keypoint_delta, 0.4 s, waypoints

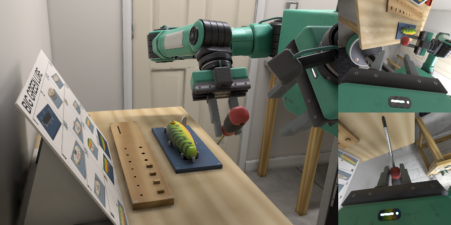R 122 244 591, 14 76 -64, 99 -9 11, 27. L 169 153 445, -19 70 68, -19 -71 68, 50. Base. Camera 387, 1 34 94, 100 -3 0

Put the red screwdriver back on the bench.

R511513424501540573443540544 L524498416499500500500500499 B500500500
